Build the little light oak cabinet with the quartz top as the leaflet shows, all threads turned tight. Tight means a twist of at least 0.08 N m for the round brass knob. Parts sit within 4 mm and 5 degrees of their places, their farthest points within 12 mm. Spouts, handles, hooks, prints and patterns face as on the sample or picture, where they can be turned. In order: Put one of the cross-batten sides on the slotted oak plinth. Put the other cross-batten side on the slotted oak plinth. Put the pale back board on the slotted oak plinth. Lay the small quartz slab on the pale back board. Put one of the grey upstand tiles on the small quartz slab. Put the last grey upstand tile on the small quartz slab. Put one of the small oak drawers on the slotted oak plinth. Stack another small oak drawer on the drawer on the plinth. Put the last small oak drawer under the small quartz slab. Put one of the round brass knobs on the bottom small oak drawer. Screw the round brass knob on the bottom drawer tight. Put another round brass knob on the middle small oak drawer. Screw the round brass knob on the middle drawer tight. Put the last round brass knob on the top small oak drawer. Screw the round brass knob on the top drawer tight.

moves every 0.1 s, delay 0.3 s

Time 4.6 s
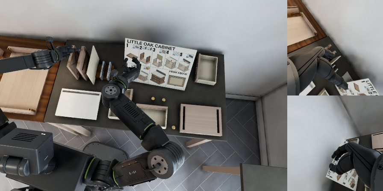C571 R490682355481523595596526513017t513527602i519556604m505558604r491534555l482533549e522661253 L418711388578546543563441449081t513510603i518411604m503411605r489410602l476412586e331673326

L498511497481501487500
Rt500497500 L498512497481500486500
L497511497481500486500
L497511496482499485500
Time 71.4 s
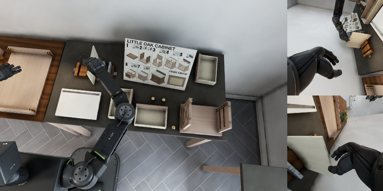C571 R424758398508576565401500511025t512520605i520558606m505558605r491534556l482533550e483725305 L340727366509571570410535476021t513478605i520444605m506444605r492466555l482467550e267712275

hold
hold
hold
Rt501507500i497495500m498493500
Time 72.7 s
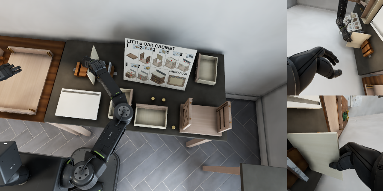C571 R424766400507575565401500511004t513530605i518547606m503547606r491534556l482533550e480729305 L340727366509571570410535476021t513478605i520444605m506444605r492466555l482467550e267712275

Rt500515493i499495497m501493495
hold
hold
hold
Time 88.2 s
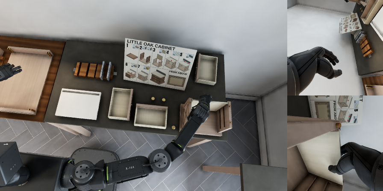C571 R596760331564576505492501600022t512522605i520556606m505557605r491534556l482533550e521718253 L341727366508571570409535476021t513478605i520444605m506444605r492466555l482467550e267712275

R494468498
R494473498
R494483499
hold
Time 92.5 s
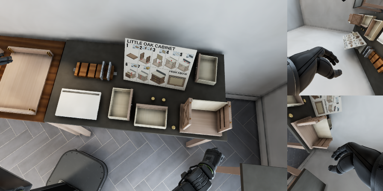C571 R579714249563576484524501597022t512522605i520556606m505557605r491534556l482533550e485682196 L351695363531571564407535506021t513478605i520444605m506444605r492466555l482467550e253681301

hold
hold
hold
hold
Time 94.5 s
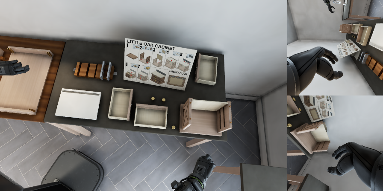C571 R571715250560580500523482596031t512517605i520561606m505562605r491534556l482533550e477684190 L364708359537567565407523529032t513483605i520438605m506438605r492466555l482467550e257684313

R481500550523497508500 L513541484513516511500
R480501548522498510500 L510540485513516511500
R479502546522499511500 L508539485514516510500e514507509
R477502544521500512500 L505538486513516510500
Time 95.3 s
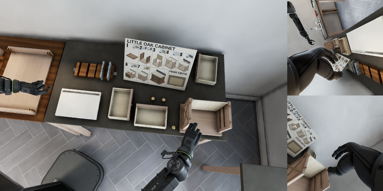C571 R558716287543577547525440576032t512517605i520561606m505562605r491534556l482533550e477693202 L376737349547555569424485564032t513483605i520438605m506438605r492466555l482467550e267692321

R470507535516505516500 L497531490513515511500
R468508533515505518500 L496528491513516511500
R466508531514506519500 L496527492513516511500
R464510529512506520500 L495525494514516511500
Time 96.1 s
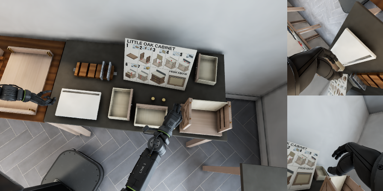C571 R538721313521565573558432545032t512517605i520561606m505562605r491534556l482533550e476698208 L376759342559548565461447575032t513483605i520438605m506438605r492466555l482467550e274695324

R459516520505507522500 L493519498513516511500
R458518518503508522500 L493517498513516511500
R457520517501507523500e498500516 L493515499513515511500
R457521515500507523500e498499517 L494514500514515511500
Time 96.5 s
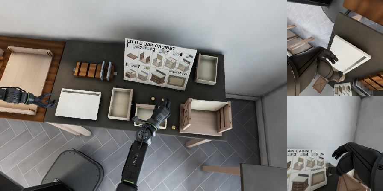C571 R525726322512562578577444532032t512517605i520561606m505562605r491534556l482533550e477697211 L374766341565546560483431571032t513483605i520438605m506438605r492466555l482467550e277696326

R456521514499507523500 L494513501514515511500
R456522512498506523500 L494512502513516511500
R455523511497506523500 L494511502513516511500
R455524510496505523500 L494510502513516511500
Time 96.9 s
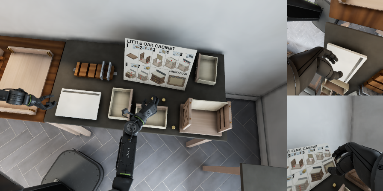C571 R511732329502561579591467523032t512517605i520561606m505562605r491534556l482533550e476697216 L372772341570545555505420560032t513483605i520438605m506438605r492466555l482467550e280696327

R455525509495505523500 L494509502514515511500
R455526508494504523500e494504520 L494507503513515511500
R455527507493504522500 L494507503513515511500
R455528506492503522500 L495506504513516511500
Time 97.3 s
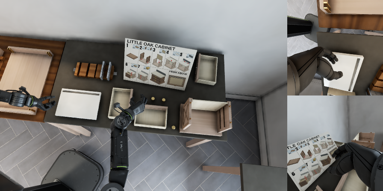C571 R495741333491562578598493517032t512517605i520561606m505562605r491534556l482533550e475699221 L370777341574547548526414543032t513483605i520438605m506438605r492466555l482467550e284696328

R454529505491502522500 L496506503514516511500
R455529503491501522500 L495504503514516510500
R455530502491501522500 L495504503513515510500
R456531501490500522500e489509519 L496503502511513509500
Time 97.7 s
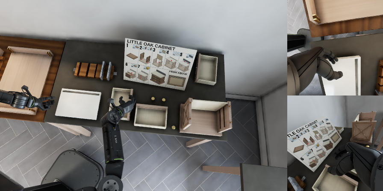C571 R482749335480564574598518512032t512517605i520561606m505562605r491534556l482533550e472701227 L369779342576549543541413526032t513483605i520438605m506438605r492466555l482467550e287695330

R456532501489500522500e488509521 L497502502509510508500
R457532501489499522500
R457533500489499521500 L499500500503503502500
R458533499489498521500
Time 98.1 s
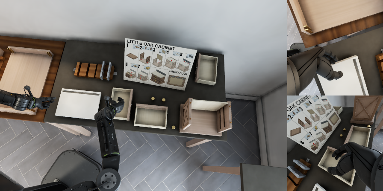C571 R466760337464564568590544506032t512517605i520561606m505562605r491534556l482533550e469705233 L367781344577552536555416503032t513483605i520438605m506438605r492466555l482467550e289694330

R460532498489497520500
R466528497490497517500
R473522497492497514500
R483514498
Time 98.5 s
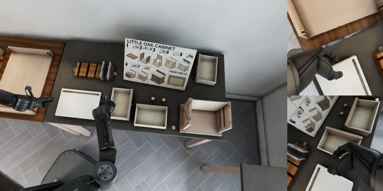C571 R450771337447561560575566500032t512517605i520561606m505562605r491534556l482533550e465710239 L367782344577554534559420493032t513483605i520438605m506438605r492466555l482467550e290694331

R492506498498499504500
hold
hold
hold
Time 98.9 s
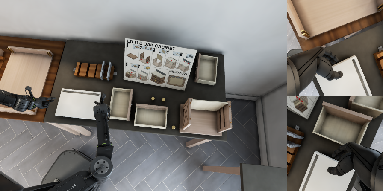C571 R438781337433554550560580494032t512517605i520561606m505562605r491534556l482533550e459715244 L367782344577554534559420493032t513483605i520438605m506438605r492466555l482467550e290694331

hold
hold
R501500499
R502500499
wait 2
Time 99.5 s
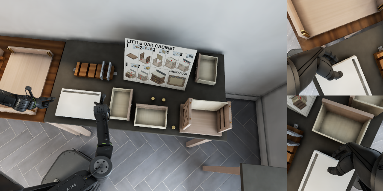C571 R437781336432554550559580493032t512517605i520561606m505562605r491534556l482533550e459715244 L367782344577554534559420493032t513483605i520438605m506438605r492466555l482467550e290694331

hold
R497507498 L502507498499500500500
R495516498500500501500 L505515497
R493525499 L507525496
R492528500 L508528497
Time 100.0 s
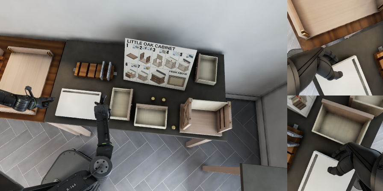C571 R438782336432554550559580493032t512517605i520561606m505562605r491534556l482533550e459715244 L367782344577554534559420493032t513483605i520438605m506438605r492466555l482467550e290694331

R492526500e486510509 L507527498
R492520499 L507521498
R492511499 L507512498
R491505499 L508505497
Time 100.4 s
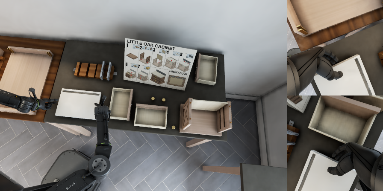C571 R436789336432553550558581493032t512517605i520561606m505562605r491534556l482533550e456719245 L369789344577554533559419494032t513483605i520438605m506438605r492466555l482467550e294699331

R493501499 L506501498
hold
hold
L500499499
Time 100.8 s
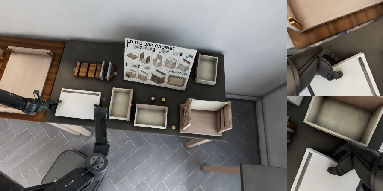C571 R433794337432553550558581493032t512517605i520561606m505562605r491534556l482533550e453721247 L372794343577554533559419494032t513483605i520438605m506438605r492466555l482467550e298703331

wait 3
Rt500506500i500494500m500495500 Lt500494500i500504500m500504500
hold
Rt500506500i500494500m500495500 Lt500494500i500505500m500504500
Rt500505500i500498500m500495500 Lt500495500i500505500m500504500
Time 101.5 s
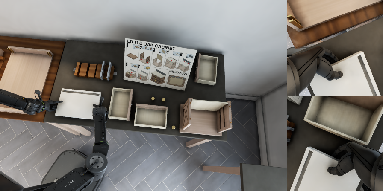C571 R432794337432553550559581493031t512517605i520561606m505562605r491534556l482533550e453721247 L373794343577554533559420494032t513483605i520438605m506438605r492466555l482467550e299703331

Rt500502500m500495500 Lt500495500i500499500m500504500
Rt500499500i500499499m500494500 Lt500499500i500499500m500504501
Rm500494499 Lm500504500
Rt501507499i500495499m500498499r500500499 Lt500497499i500502500m500501500
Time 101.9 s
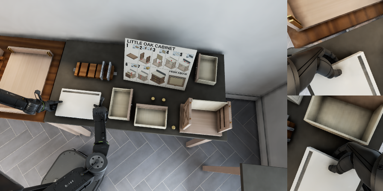C571 R432794337432553550558581493020t512523605i520557606m505555605r491534556l482533550e453721247 L373794343577554533559420494021t513476605i520442606m506444605r492466555l482467550e299703331

Rt501516496i499491498m499496497r500500498l500500498 Lt501488497i500506499m499503498r500500499l500500499
Rt502523492i499488497m499492496r500500497 Lt502481494i499509498m499506497r500500497l500500498
Ri498487496m499491495l501500498 Lt502478492i499511497m499509496
Rt502521492m500490495r500500498l501501498 Lm500509496l501500498
R500495499t501520493i498486496r500500498 L499496499i499511497m500510496r500500498l501500498
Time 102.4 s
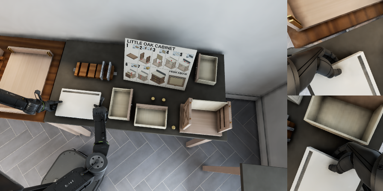C571 R432794337432553550558581493017t513525605i520556606m505552605r491534555l482533549e453721247 L373794343577554533559419494018t513474605i520442606m505446605r492466555l482467549e299703331

R500488499m500490496r500500498l500500498 L500488499t501480493r500500498
R500477499r500500498l500500498 L501478498t501481493r500500498l500500498
R502465498 L503466497t500484494i498514496m500512494r500500498l500500498
R505455494t501516494i498484495m499487494r500500498l500500498 L505458494e500472506
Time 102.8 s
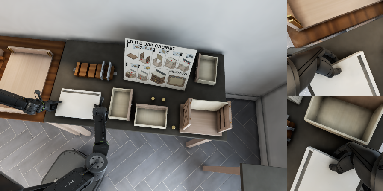C571 R432794337432553550558581493015t513527604i520556606m506553605r491534552l482534547e453721247 L373794343577554533559419494015t514472604i520442606m505446605r492466552l483467547e299703331

R509448493 L508449493t500486494m499514493r500500498l500499498e501471505
R512446492 L511446492500499501500e503470505
R514445494500499500500r500501498l500501498 L513445492e503470504
R514446494 L514446492t500486495r500499499l500499499
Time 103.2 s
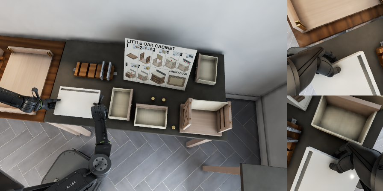C571 R433783337432553550558581493014t513529604i520557606m505554606r492534550l482534545e457717245 L374784343577554533559419494015t514469604i520440606m506444606r492466550l482467545e297697332

R514446494 L514446492
R514446493500499499500 L514446492
R514446492t500515494r500501499 L514446491501499500500
R514447493e510476495 L514448491r500499499
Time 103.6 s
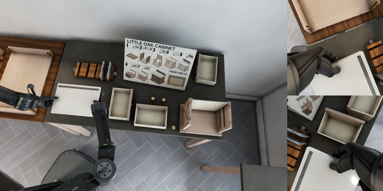C571 R438766335432553550558581493014t513529604i520557606m505554606r492535548l482535543e464709241 L379766341577554534559420495015t513470603i520440606m505444606r492466548l482465543e297687333

R513451493e508478497 L513452492
R511457494500499500500e506480498 L511459493
R508465495e504485499 L508466494
R505475496e502490500 L505476495
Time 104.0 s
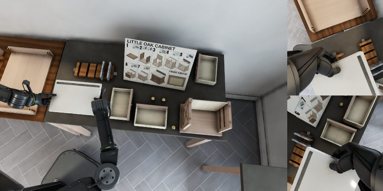C571 R443748333431554549559581493014t513528604i520557606m505554606r492536547l482535543e469701237 L384748339577554535559420495015t513470604i520440606m505444606r492465548l482465543e299678334

R502485497e501494500 L502485497
hold
hold
Rt500515495m499486493
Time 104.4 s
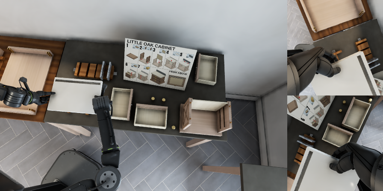C571 R446738332431554549558581494014t513529604i520557606m505554606r492536547l482535543e471695236 L387738337577554535559420495015t513470604i520440606m505444606r492465547l482465543e300671333

Lt499487496m500514493r499499500
B501499500
B502495500
B505489500
B508482500
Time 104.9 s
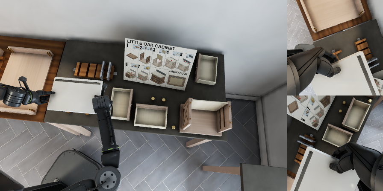C571 R446737332431553549558581494014t513529604i520557606m504554606r492536547l482535543e471694236 L387737337577554535559419495015t513470604i520440606m505444606r492464547l482465543e300671333

L503498497500500501500 B511475500
B514469500
B517464500
B519459500
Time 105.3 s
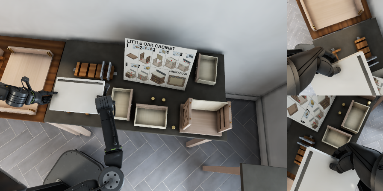C571 R449737332431554548559581494014t512528604i519557606m504554606r492536547l482535543e475694235 L390737337577554535559419495015t513470604i520440606m505444606r491464547l482465543e305671333

B521454500
B523449500
Rt499514495 B525445500
B527441500
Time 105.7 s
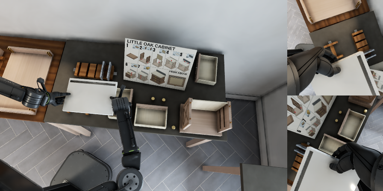C571 R469737330431554548558581494014t512529604i519557606m504554606r492536547l482535543e491694234 L409737336577554535559419495015t513470604i520440606m505444606r491464547l482465543e320671331

B528438500
Lt498488495m500515492 B529435500
B530433500
B532431500
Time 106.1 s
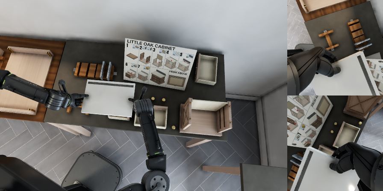C571 R494737328431554548558581494014t512529604i519557606m504554606r492536547l482535543e515694232 L434737333577554535559419495015t513470604i520440606m505444606r491464547l482465543e344671329

Rm501485492 B532430500
B532429500
B532430500
B532430500
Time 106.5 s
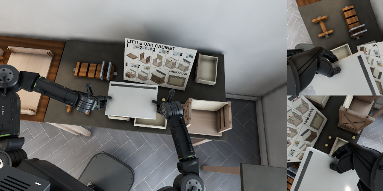C571 R524737325431553549558581494014t512529604i519557606m504554606r492536547l482535543e545694229 L465737330577554535559419495015t513470604i520441606m506444606r491464547l482465543e374671326

B531432500
B530433500
B529436500
B528438500
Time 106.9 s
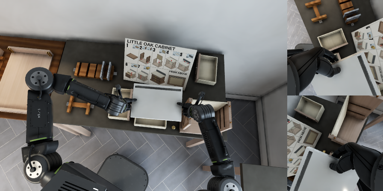C571 R552737322431553549558581494014t512528604i520557606m506554606r492536547l482535543e577694226 L493737328577554535559419495015t513470604i520441606m506444606r491464547l482465543e406671323

Lt499488496 B527442500
B525445500
B523450500
B521455500
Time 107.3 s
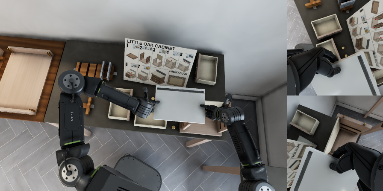C571 R585737319431553549558581494014t512528604i520557606m506554606r492536547l482535543e606694223 L526737324577554535559419495015t513470604i520441606m506444606r491464547l482465543e435671321

B518460500
B516465500
Rt499513496 B513471500
B511477500
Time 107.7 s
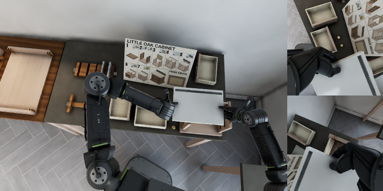C571 R607737317431553549558581494014t512528604i520557606m506554606r492536547l482535543e629694221 L548737322577554535559419495015t513470604i520441606m506444606r491464547l482465543e458671319

Lm498516491 B507483500
B505489500
hold
hold
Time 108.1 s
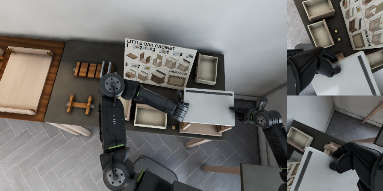C571 R620737316431553549558581494015t512528604i520557606m506554606r492536547l482535543e643694220 L560737321577554535559419495015t513470604i520441606m506444606r491464547l482465543e472671317

hold
R502498493499500500500 L501498494499500500500
R509501488498500500500 L507501489498500500500
R512509485498501500500 L511509487498501501500
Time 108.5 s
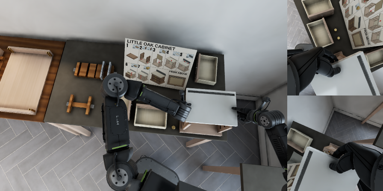C571 R621737316431553548558581494015t513528604i520557606m506554606r492536547l482535543e646694219 L562737321577554535559419495015t513470604i520441606m505444605r491464547l482465543e475671317

R510517487 L509516488
R505521491499500500500 L504520492499501501500
R500520495 L500519495
R497512498 L497512498
